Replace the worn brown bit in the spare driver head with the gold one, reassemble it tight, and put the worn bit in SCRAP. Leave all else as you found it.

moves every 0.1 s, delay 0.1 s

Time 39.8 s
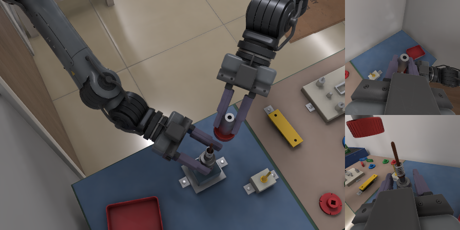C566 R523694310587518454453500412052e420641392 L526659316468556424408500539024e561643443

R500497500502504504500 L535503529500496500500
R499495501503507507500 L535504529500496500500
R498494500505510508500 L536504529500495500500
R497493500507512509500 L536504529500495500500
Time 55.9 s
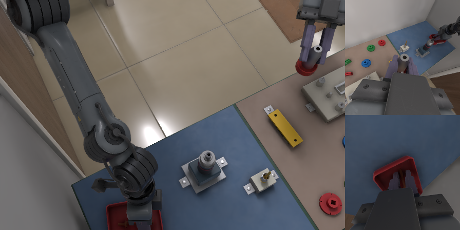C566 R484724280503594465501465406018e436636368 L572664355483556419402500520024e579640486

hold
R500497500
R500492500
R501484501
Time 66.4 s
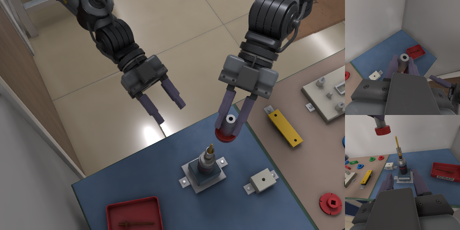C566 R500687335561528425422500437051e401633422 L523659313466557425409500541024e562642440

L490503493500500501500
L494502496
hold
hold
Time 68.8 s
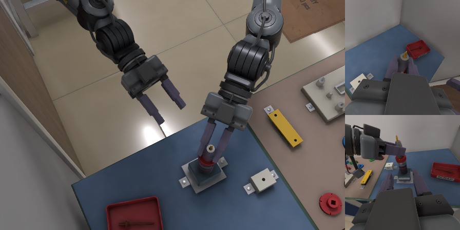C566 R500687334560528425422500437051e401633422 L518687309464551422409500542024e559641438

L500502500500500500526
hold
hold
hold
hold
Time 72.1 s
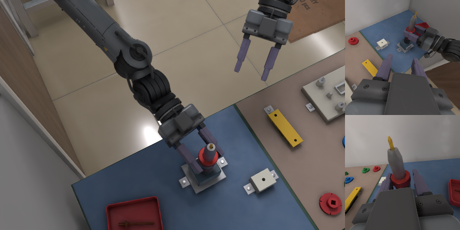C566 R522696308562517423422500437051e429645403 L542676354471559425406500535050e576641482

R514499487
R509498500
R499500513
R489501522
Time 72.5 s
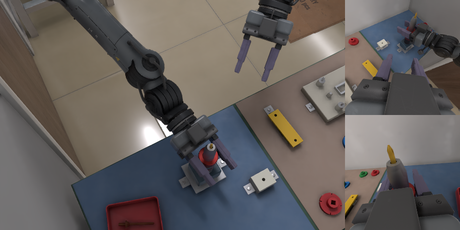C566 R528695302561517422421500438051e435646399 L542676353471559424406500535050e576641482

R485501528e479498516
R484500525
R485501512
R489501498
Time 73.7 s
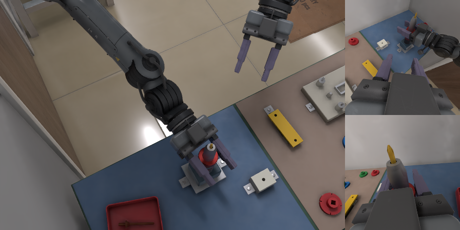C566 R528695302561517422421500438051e435645398 L542676353471559424406500535050e576641482

R485501528
R485501526
R486501512
R489501498
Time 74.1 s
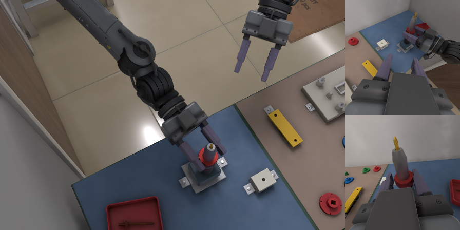C566 R522695311561517422421500438051e427645405 L542676353471559424407500535050e576641482

R500499485
R512499478
R517499474
R517500476
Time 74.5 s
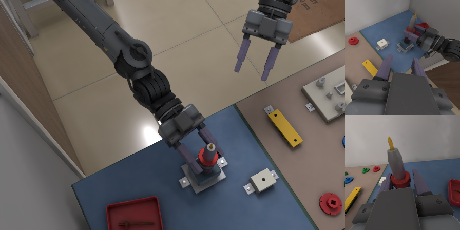C566 R522695307561517423422500438051e428645403 L542676354471559425406500535050e576641482

R514499487
R509498499
R499499513
R489501522
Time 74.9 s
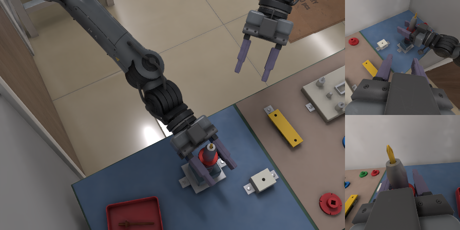C566 R528695302561517423421500438051e435645399 L542676353471559424406500535050e576641482

R485501528
R485501526
R486500512
R490500498
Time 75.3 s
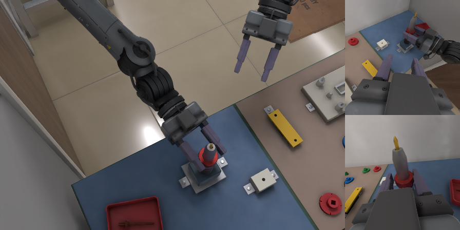C566 R522695311561517422421500438051e428645406 L542676353471559424407500535050e576641482

R500500485
R512500478
R517500474
R517499476
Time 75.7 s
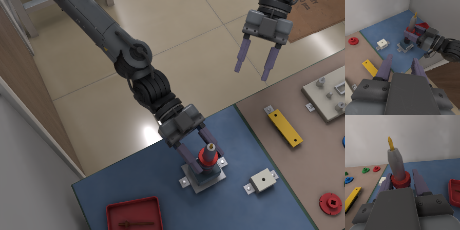C566 R522695307561517423422500438051e429645403 L542676354471559425406500535050e576641482

R514498487
R508499499
R498500514
R489500523e483499513
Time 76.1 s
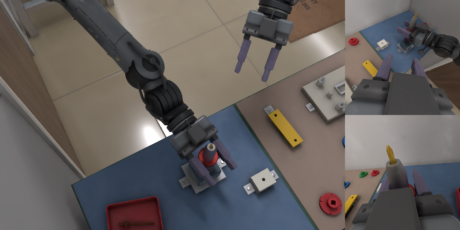C566 R528695302561517423421500438051e435645399 L542676353471559424406500535050e576641482

R485501527
R486501526
R489501515
R493501504
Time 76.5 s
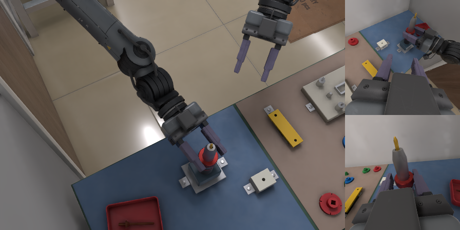C566 R522695311561518422421500438051e427645405 L542676353471559424407500535050e576641482

R496500499
hold
hold
hold
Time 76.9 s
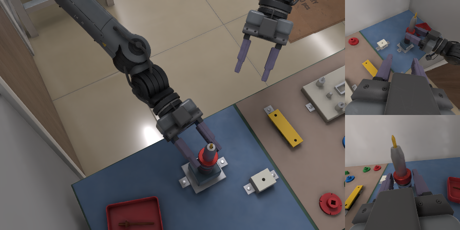C566 R520695312561517423421500438051e425644406 L542676353471559424406500535050e576641482

R498500498
R497500494
R504500487
R513500480
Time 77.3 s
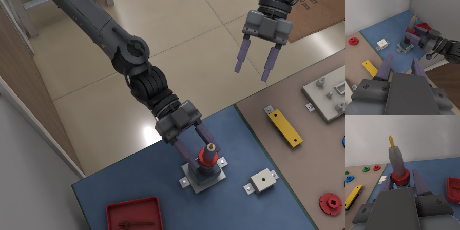C566 R520695310561518423422500438051e425644405 L542676354471559425406500535050e576641482

R517499475
R518499476
R514498486
R508498499
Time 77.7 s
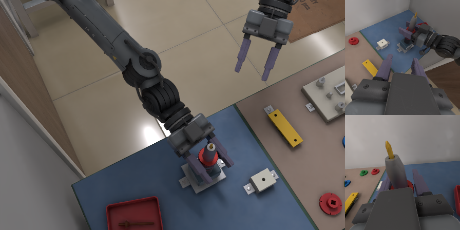C566 R527696302561517423422500438051e433645399 L542676354471559425406500535050e576641482

R498500513
R488501523
R485501527
R485501525
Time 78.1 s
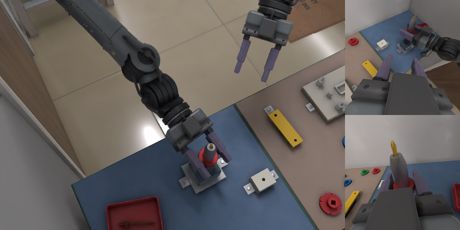C566 R524695307561517422421499438051e431645401 L542676353471559424407500535050e576641482

R486501513
R489500498
R500499485
R513499479
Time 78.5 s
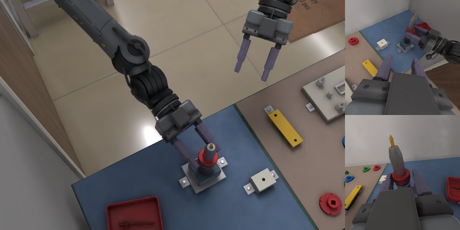C566 R519696311561518423422500438051e425644406 L542676354471559425406500535050e576641482

R518499474
R517499476
R513498486
R508499499
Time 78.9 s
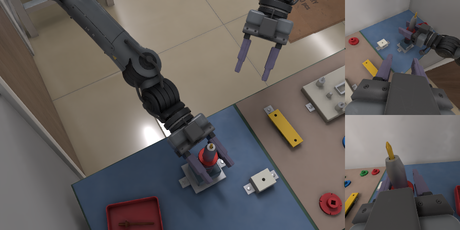C566 R527695302561517423422500438051e433645399 L543676353471559424406500535050e576641482

R499500513
R489500522
R485501527
R485501525
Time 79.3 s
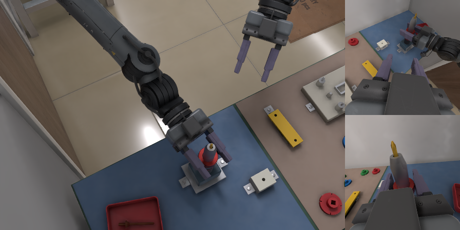C566 R524695307561517422421499438051e432645402 L542676353471559424407500535050e576641482

R492501512
R498501497
R501500494
R500500497
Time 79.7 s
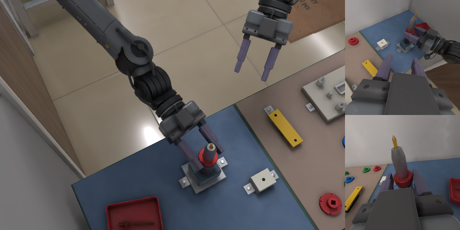C566 R522695310561517423421500438051e427645405 L542676353471559424406500535050e576641482

hold
hold
R500500499500500500460
R500500499500500500460
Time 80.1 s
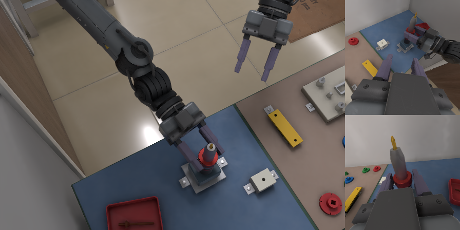C566 R521695310561517423421500438051e428645405 L542676353471559424406500535050e576641482

R500500500500500500460
hold
R500500500500500500460
R500500500500500500490
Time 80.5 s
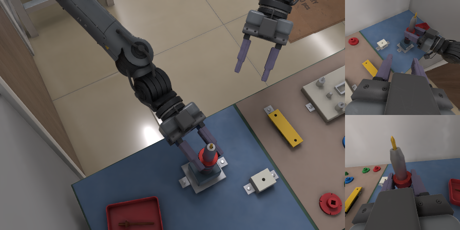C566 R522695310561517423421500438043e428645405 L542676353471559424406500535050e576641482

R500500500500501500490
R499500500500503500490
R499500500500505500500
R499500500500509500500
R498500499500512500500
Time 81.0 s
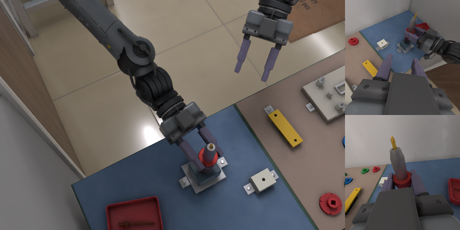C566 R521695310559517421420500441043e429645406 L542676353471559424406500535050e576641482

R498500499500514500500
R498500500500514500500
R499500500500511500500
R499500500500507500500
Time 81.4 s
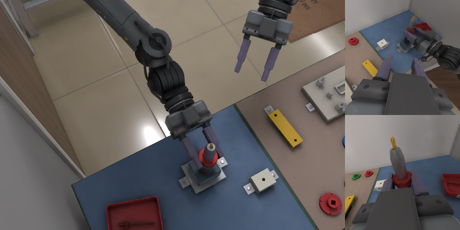C566 R521695309543517412410500456043e438646412 L542676353471559424406500535050e576641482

R500500499500504500500
hold
hold
R500500499500505500500
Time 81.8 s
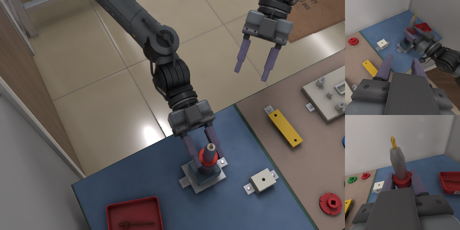C566 R521695309539517410408500461042e441646413 L542676353471559424406500535050e576641482

R499500499500507500500
R499500500500508500500
R499500500500508500500
hold
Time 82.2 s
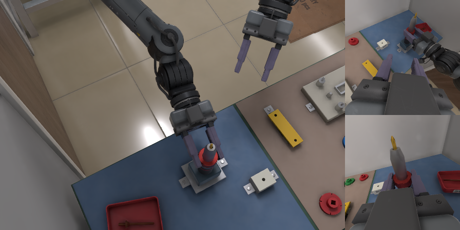C566 R521695309534517408406500465042e444646414 L542676353471559424406500535050e576641482

hold
hold
R500500500500503500523
hold
hold
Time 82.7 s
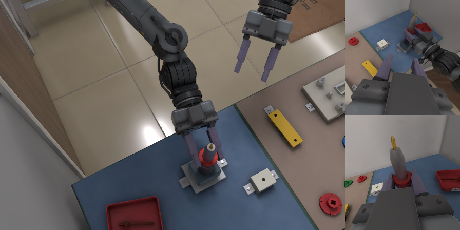C566 R520695309532517407405500468042e446646415 L542676353471559424406500535050e576641482

hold
R500499500
hold
R499500501
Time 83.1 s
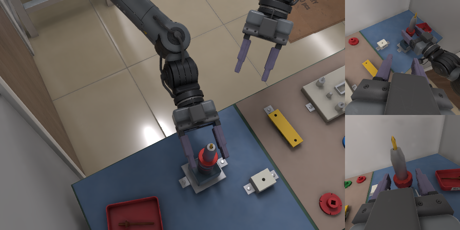C566 R521695309530517406405500470065e448646415 L542676353471559424406500535050e576641482

R498500505
R496499511501499500500e490500505
R492498520502498501500
R488496527503496501500
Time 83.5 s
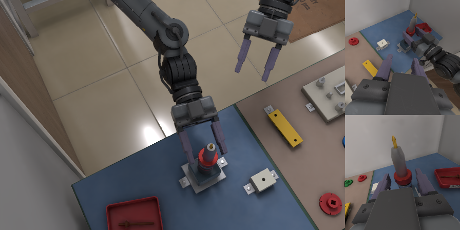C566 R519695313530518406405500469065e446646416 L543676353471559424406500535050e576641482

R485493531506494502500
R483489531509492503500
R483486529510491504500
R483485525510491505500
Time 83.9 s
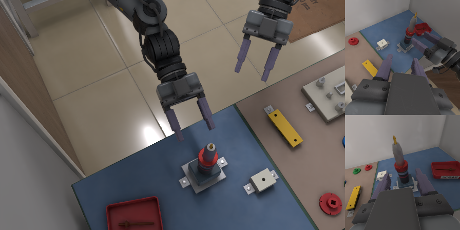C566 R513691326538530413408500460065e430643425 L542676353471559425407500535050e576641482

R487489519508493504500
R492493512505495503500
R498496505
hold
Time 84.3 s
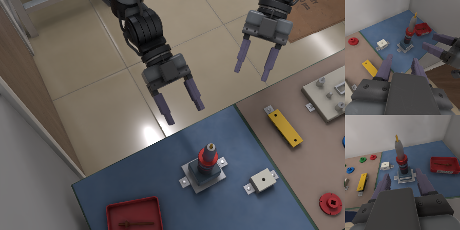C566 R508687333544541420413500451065e416639429 L542676353471559424407500535050e576641482

hold
R500500500
hold
hold
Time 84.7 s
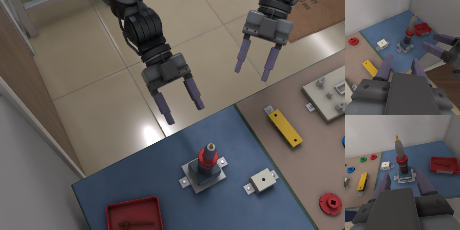C566 R508687333544541420413500451065e415639429 L542676353471559424406500535050e576641482

hold
hold
hold
hold
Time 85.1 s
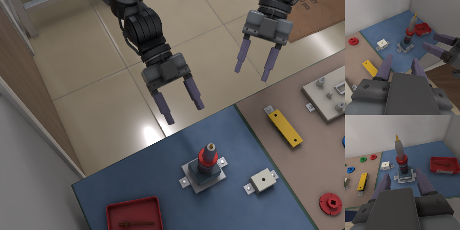C566 R508687333544541420413500451065e415639429 L542676353471559424406500535050e576641482

done
